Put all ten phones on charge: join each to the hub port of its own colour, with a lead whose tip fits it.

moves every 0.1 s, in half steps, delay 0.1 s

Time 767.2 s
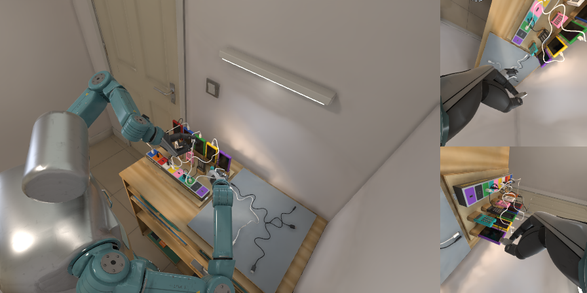C545 R524698408554553565423500564002t515536624i516560625m507545563e516688294 L490652412586504551483408536000t516464624i516443625m506455563e403626448

R459476559 L470522583469482492500
R460476559 L470522583468480489500e420540532
R460474559503498499500 L468522584468480489500
R460474559 L468522584468482489500
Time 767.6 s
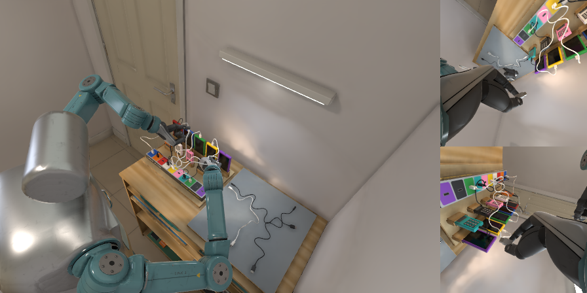C545 R516693421554552566423500564002t515536624i516560625m507545563e515688308 L483657430579511561471420553000t516464624i516443625m506455563e386635457

R460476559501500498500 L470522583470482490500
R460474559 L470522583470482490500
R459476559503500499500 L469522585468482489500
R459476559 L469520585468482489500
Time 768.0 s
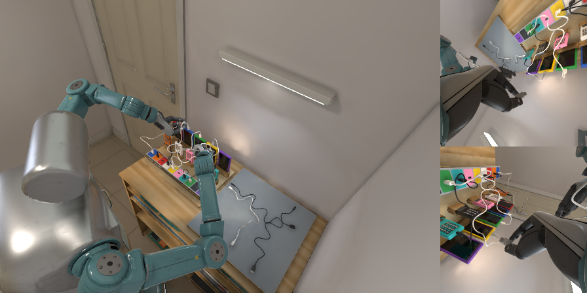C545 R506686435554551567423500563002t515536624i516560625m507545563e510684325 L475662450571522568455440566000t516464624i516443625m506455563e366646460

R460476559503500499500 L469520585470482490500
R460474559 L469520585470482490500
R460474559502500496500 L469522585468482489500
R459474559 L469522585468482489500
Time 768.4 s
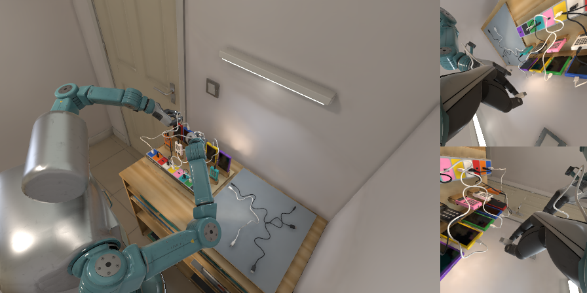C545 R499682446555550567423500563002t515536624i516560625m507545563e505681335 L469667466564531570444457571000t516464624i516443625m506455563e357649459

R459476559503498499500 L469522585470482490500
R460476559e471452549 L469520585470482490500
R461478558503500499500e475438544 L469522585468482489500e483504495
R462480556503500497500e473436541 L472526584470484490500
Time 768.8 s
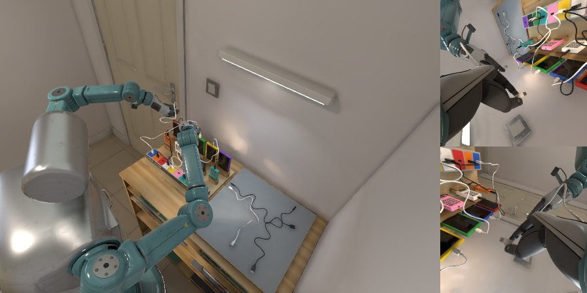C545 R490677459555549568422500563002t515536624i516560625m507545563e498673347 L463672485558543569432479570000t516464624i516443625m506455563e350652457

R468496547503500497500e469458533 L478536575474488489500
R476514538506500496500e476480522 L489552565480494490500
R484536524509500493500t504523490e487500510 L500566552487500488500
R490556513512500492500e498516499 L507578540492504488500
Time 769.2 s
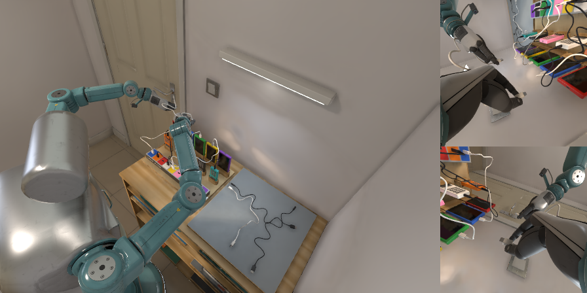C545 R483675470556545569422500563002t515536624i516560625m507545563e492664354 L458680501556552565425498566000t516464624i516443625m506455563e350655457

R494570504513498490500e503528493 L508582527496506490500
R497576501513498490500e500544489 L508580518499506493500
R500568500513500490500e495548491 L507564509502504496500
R499558497510500491500e492544492 L505548504
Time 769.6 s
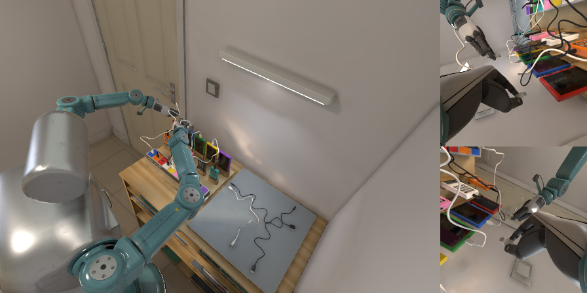C545 R482691472559534573422500563002t516536624i516560625m507545563e491672352 L460699508562550560428507569000t516464624i516443625m506455563e355666458

R499540497507500494500e492530494 L502530501501502498500
R501524498503500497500e494518498 L501518498
R500512500e498508499 L500508500500500500500t502476490i504523490
L500502500
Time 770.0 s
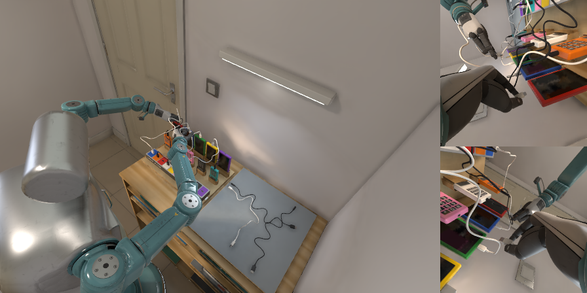C545 R482698471560528575422500563002t516536624i516560625m507545563e490677352 L460704508563549560429507570000t516464624i516443625m506455563e356669457

hold
Lt503475490i503524489
hold
hold
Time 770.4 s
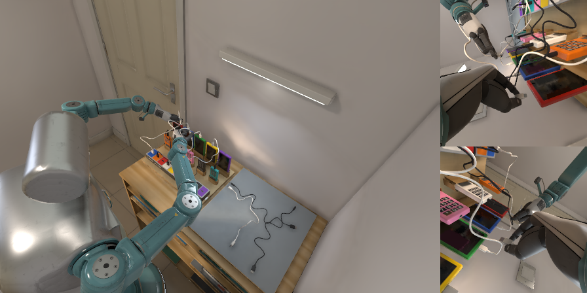C545 R482698471560528575422500563002t516536624i516560625m507545563e490677352 L460705508563549560429507570000t513463623i518443625m506455563e356668457

hold
hold
hold
hold
L497506501494500493500
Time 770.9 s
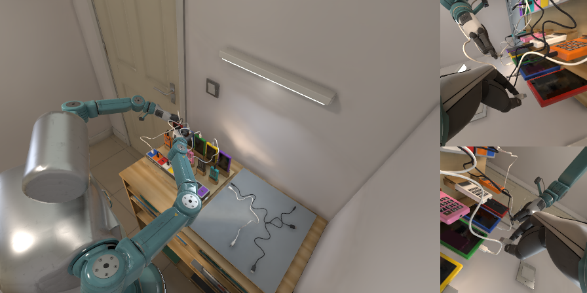C545 R482698471560528575422500563002t516536624i516560625m507545563e490677352 L460705508563549560429507570000t512463624i516443625m506455563e356668457

L497510503489500489500e502528494
L495514502486500486500e500540489
L495514502488500487500e502536490
L497508501492500492500
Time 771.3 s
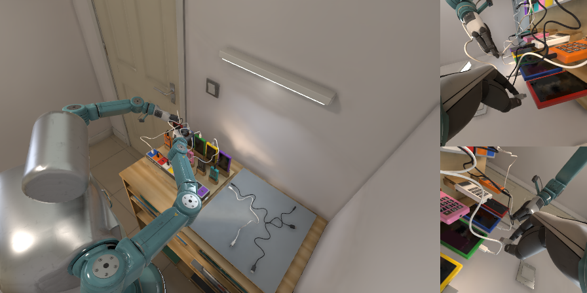C545 R482698471560528575422500563002t516536624i516560625m507545563e490677352 L460706508566549557429516569000t512463624i516443625m506455563e356673456

L500502500
hold
hold
hold
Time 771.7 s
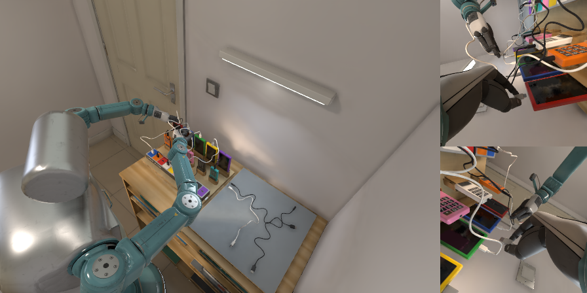C545 R482698471560528575422500563002t516536624i516560625m507545563e490677352 L459707508568548555430521568000t512463624i516443625m506455563e356676456

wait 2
L500502500500496500500
L501504498500492500500
L501506498500492500500e493510495
L500506500499496497500e498516495
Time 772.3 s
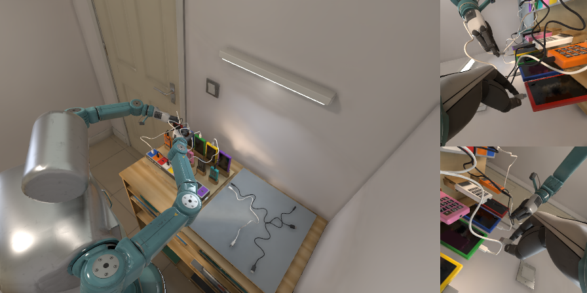C545 R482698471560528575422500563002t516536624i516560625m507545563e490677352 L459708508566548557428521566000t512463624i516443625m506455563e356676455

L500506500496500494500e502518494
L497506501494500493500e502518494
L497504501
hold
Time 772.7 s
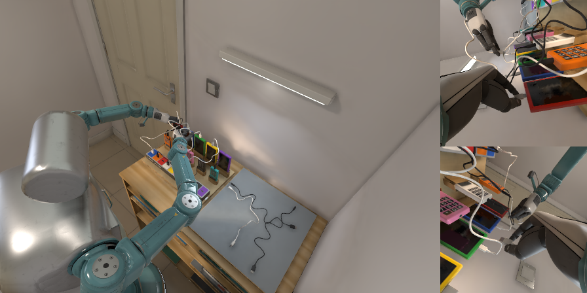C545 R482698471560528575422500563002t516536624i516560625m507545563e490677352 L459709508567548557428525564000t512463624i516443625m506455563e356679454

L499502502500500500500
Rt502523491i504475489
hold
hold
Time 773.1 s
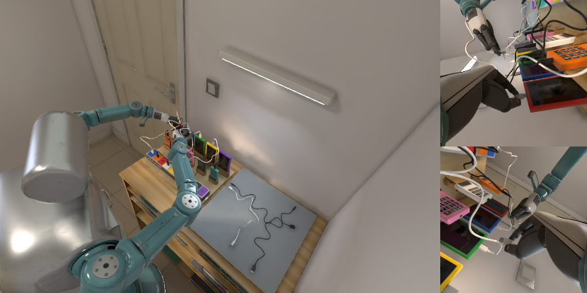C545 R482698471560528575422500563002t515536624i518560625m507545563e490677352 L459709508567547557428526564000t512463624i516443625m506455563e356680454

hold
Rt505525490
hold
hold
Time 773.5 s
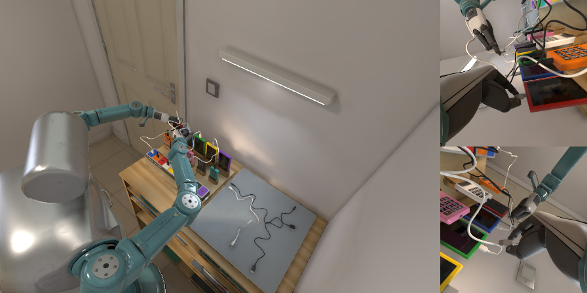C545 R482698471560528575422500563001t512536624i520559625m507545563e490677352 L459709508567547557428526564000t512463624i516443625m506455563e356680454

L502504501
L502504501498500499500
L502506501e504514495
L503508499
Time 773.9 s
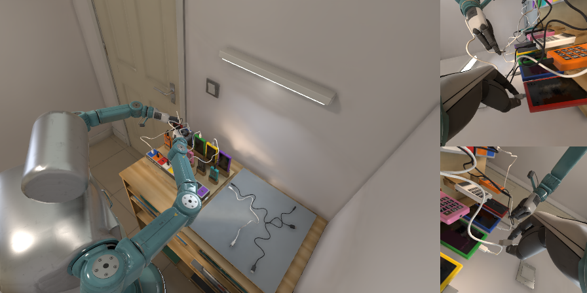C545 R482698471560528575422500563001t512536624i520559625m507545563e490677352 L459709508568547556428526564000t511463624i516443625m506455563e356681454

hold
L500506500500500500500
hold
hold
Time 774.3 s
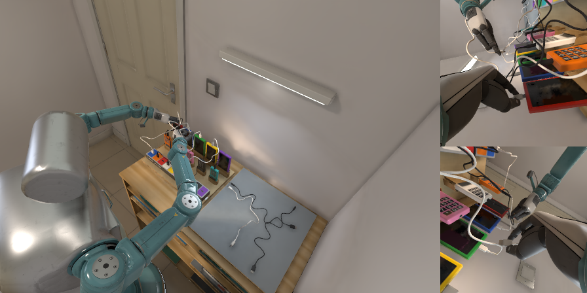C545 R482698471560528575422500563001t512536624i520559625m507545563e490677352 L460709508568547556428527564000t510462623i516442625m506455563e356682453

L497506501497500497500
L497508501494500493500
L497510501493500495500e505520493
L497514501494500498500e505520493
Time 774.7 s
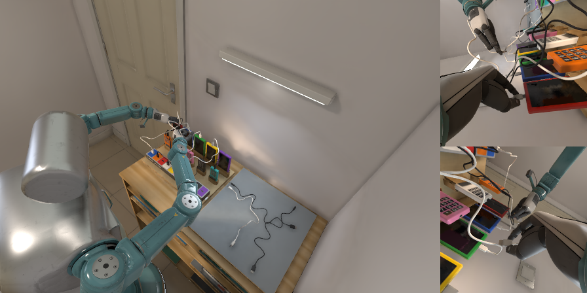C545 R482698471560528575422500563001t512536624i520559625m507545563e490677352 L459709508569546555429531563000t510462623i516442625m506455563e356683453

L497514501496500498500
Li505526488
hold
hold
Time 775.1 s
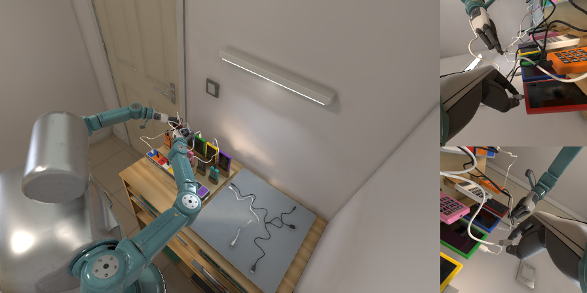C545 R482698471560528575422500563001t512536624i520559625m507545563e490677352 L459710508570546554430533563000t508461623i516442625m506455563e357685452

hold
L499512502497500501500
L497512501e503514493
L496514500
Lt511478491
hold
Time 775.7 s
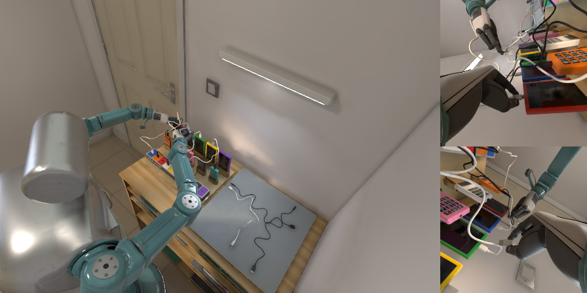C545 R482698471560528575422500563001t512536624i520559625m507545563e490677352 L459710508570546554430534563000t508461623i516442625m506455563e357687451

hold
hold
L497514501
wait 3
Lt513478491i505526488
L497514501
hold
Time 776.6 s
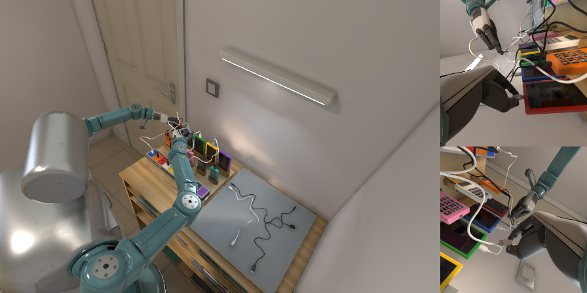C545 R482698471560528575422500563001t512536624i520559625m507545563e490677352 L459710508570546554430534563000t508460623i516442626m506455563e357687451

L497516501
L497516501499500502500
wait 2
L497516503t514469484i507535480
Lt515467482i508537478
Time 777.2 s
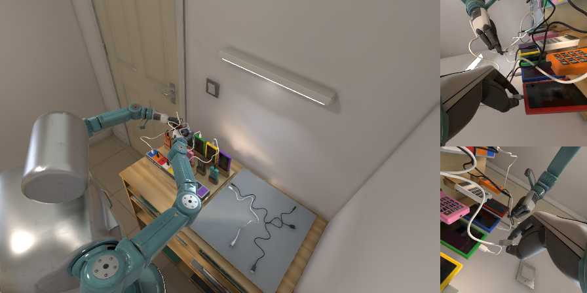C545 R482698471560528575422500563001t512536624i520559625m507545563e490677352 L459710508571546554430534563000t508460623i516442626m506455563e357687451

L496516500t515467482
L496516500i508538477
L495516502e502512494
L496516505e505514493
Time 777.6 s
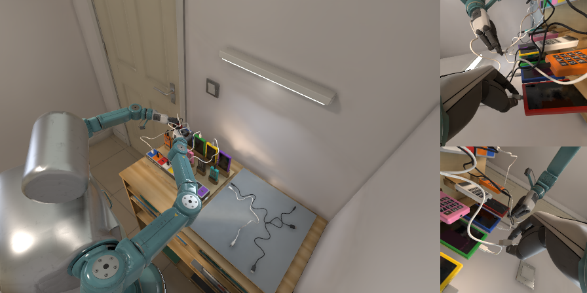C545 R482698471560528575422500563001t512536624i520559625m507545563e490677352 L459710507571546554430534563000t506458622i516442626m506455563e357687451

hold
Lt518469484i508537478
hold
hold
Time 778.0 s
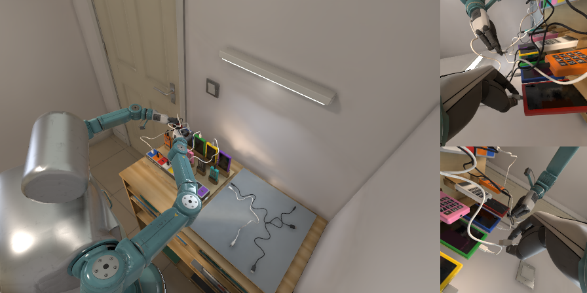C545 R482698471560528575422500563001t512536624i520559625m507545563e490677352 L459711507571546554430534563000t506458621i516442626m506455563e358689450

hold
L495516507
Lt519469483
L495516507
hold
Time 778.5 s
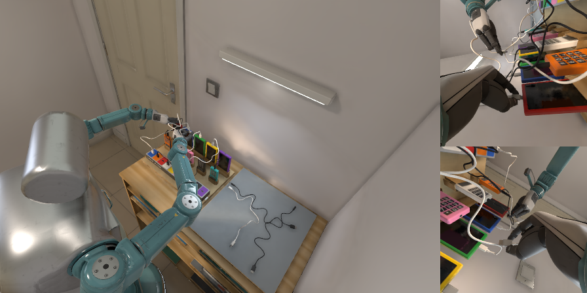C545 R482698471560528575422500563001t512536624i520559625m507545563e490677352 L459711507571546554430534563000t506458621i516442626m506455563e358689450

hold
L493516506t520469483
L492516508
hold
hold
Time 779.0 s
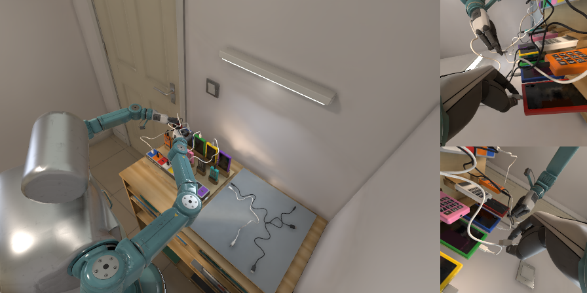C545 R482698471560528575422500563001t512536624i520559625m507545563e490677352 L459711508571546554430534563000t506458621i516441626m506455563e358689450

hold
hold
L492518508t521469483
hold
hold
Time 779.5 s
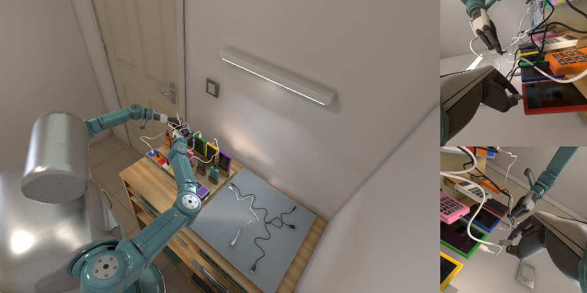C545 R482698471560528575422500563001t512536624i520559625m507545563e490677352 L459711508571546554430534563000t507458622i516441626m506455563e358689450

L495520507
hold
hold
hold
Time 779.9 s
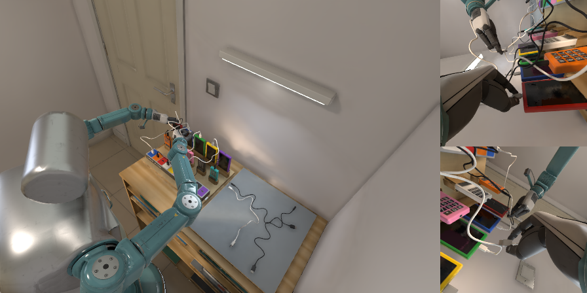C545 R482698471560528575422500563001t512536624i520559625m507545563e490677352 L458711509571546554430534563000t513460623i516440626m506455563e358689450

Lt511468483
hold
hold
hold
hold
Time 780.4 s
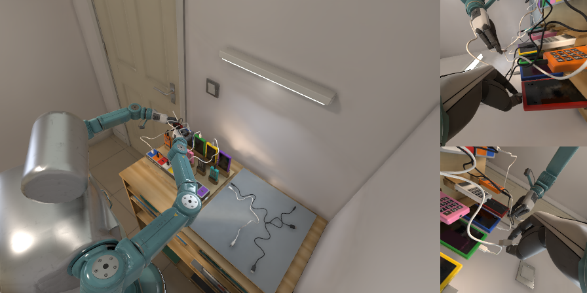C545 R482698471560528575422500563001t512536624i520559625m507545563e490677352 L458711509571546554430534563000t517460623i516441626m506455563e358689450

L501514498t508467483i509539477
L503512497
L503512497
hold
Lt507466482
hold
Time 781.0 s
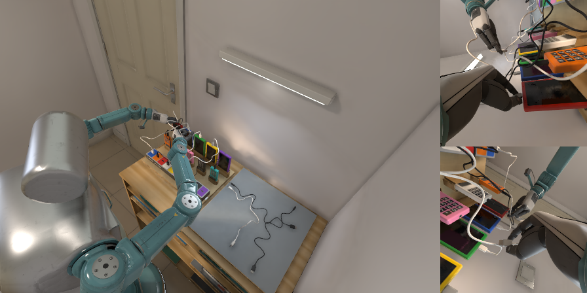C545 R482698471560528575422500563001t512536624i520559625m507545563e490677352 L458711509570546554430534563000t516461624i516441626m506455563e358689450

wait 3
L503510497504500506500t506470485i508536480
L503510497508500512500t505472487i507534482
L503510497511502515500t505474488i507532483
L504510495511502515500t504475489i506531484
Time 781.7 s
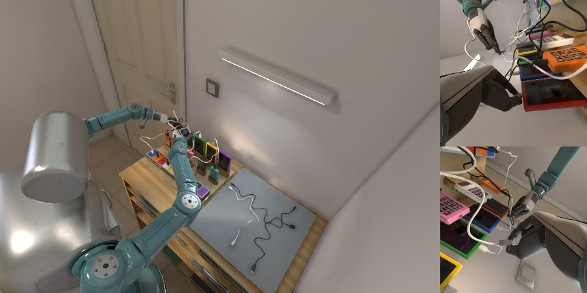C545 R482698471560528575422500563001t512536624i520559625m507545563e490677352 L458711508569547556428529563000t515461624i516441626m506455563e357688451

L503510497511500515500t504476490i506530485
L503510497510500513500t504477490
L501510498507500509500
Li506529486
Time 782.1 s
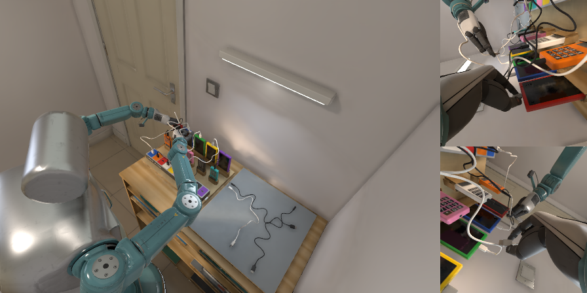C545 R482698471560528575422500563001t512536624i520559625m507545563e490677352 L459711508564548559427517566000t514462624i516442626m506455563e356684452

hold
L499508502t504478491
hold
hold
L500504500t502489496i503515494
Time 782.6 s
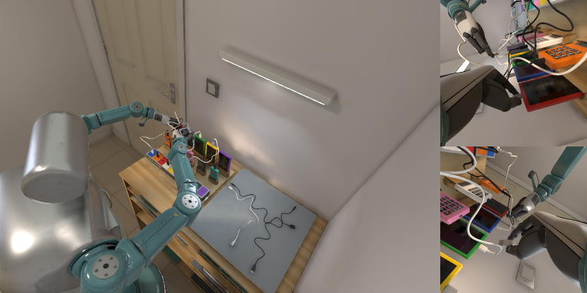C545 R482698471560528575422500563001t512536624i520559625m507545563e490677352 L459711508564548560426515566000t513462624i516442626m506455563e356684453

L500502500t500499500i500499500
L500500500t500501500
Lt500501500i499499500
L501490498507498505500t501502500i500499500
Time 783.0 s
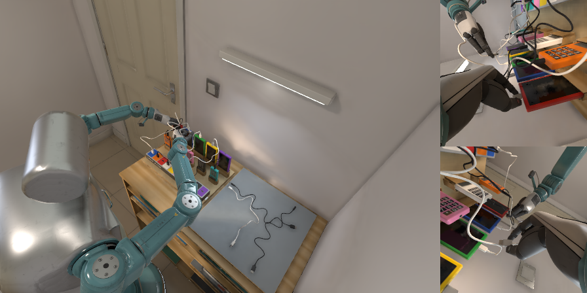C545 R482698471560528575422500563001t512536624i520559625m507545563e490677352 L459711508563549560426515566002t513464624i516439626m506455563e356683453

L503482497513494510500t501502500i500498500
L503478497514492512500t501506500i500496500m500502503
L503478497515494511500t501505500i500497500m500502505
L501486498510496506500i500499499m500501508
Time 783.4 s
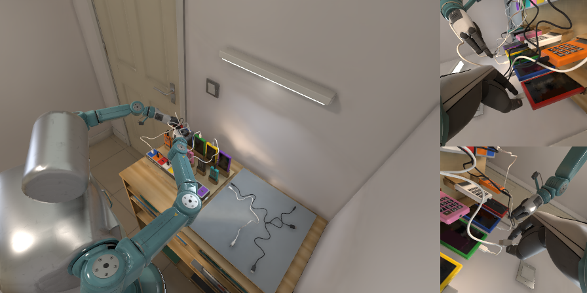C545 R482698471560528575422500563001t512536624i520559625m507545563e490677352 L459708507558548566423506564005t514467624i516437626m506456564e354679454

hold
Lm500500504
Lm500500502
Lm500500502
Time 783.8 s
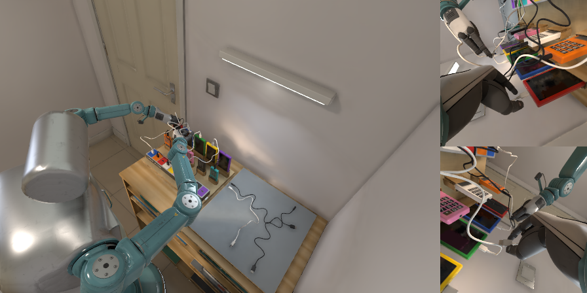C545 R482698471560528575422500563001t512536624i520559625m507545563e490677352 L459706507556546569422501563009t515470624i516436625m506457572e353677455

Lm500500502
Lm500499502
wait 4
L500502500
hold
L500500500499500502500
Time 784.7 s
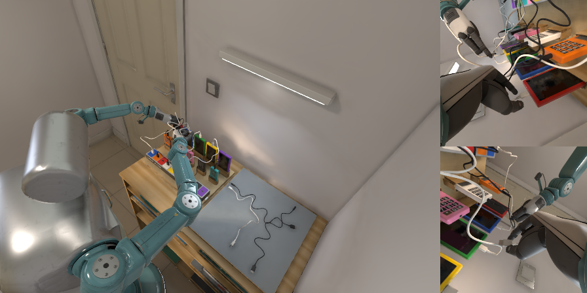C545 R482698471560528575422500563001t512536624i520559625m507545563e490677352 L459707507556546569422501563009t515470624i516436625m506456574e354677455

hold
L500500500
hold
L500502500499500497500t501496500i500503500
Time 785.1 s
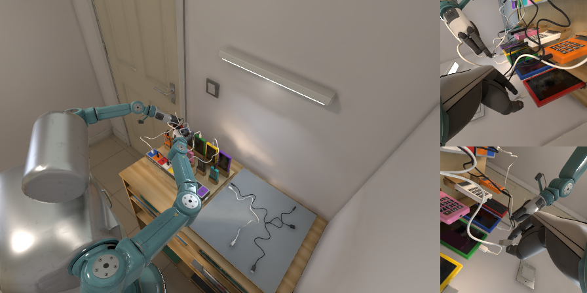C545 R482698471560528575422500563001t512536624i520559625m507545563e490677352 L459706507555547569422500563009t515470624i516436625m506456574e354676455

L500500500496500494500t501495500
L500498500494500493500i500503500
Lt500496500i500504500
L500502500499500497500t500496500
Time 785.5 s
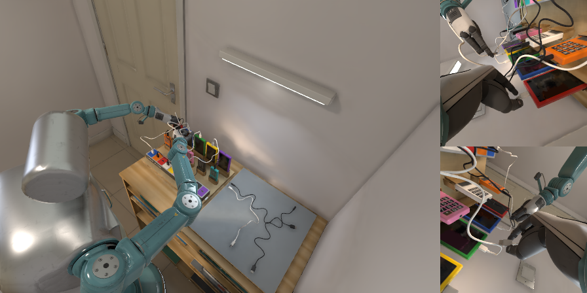C545 R482698471560528575422500563001t512536624i520559625m507545563e490677352 L459706507557547568422504563004t515466624i516439625m506456574e354678454

L498504499499500497500i500504500
L497508501497500497500t500498499i500502499
L497510503495500496500t501487495i502513495m500500498
L497512501495500496500t503478491i504521491m500500497e499506497
